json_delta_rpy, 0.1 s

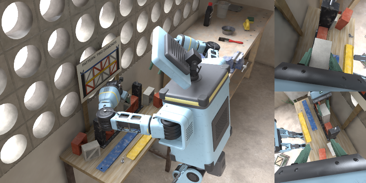R 399 -277 315, 10 56 -82, 98 -18 0, 68. L 499 -53 178, 0 -53 -85, -100 1 0, 50. Base. Camera -373 1205 1453, 41 -67 -62, -85 -53 1

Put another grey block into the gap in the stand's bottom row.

{"left": {"position": {"x": -0.3, "y": 0.2, "z": -8.9}, "grip": 0.36}}
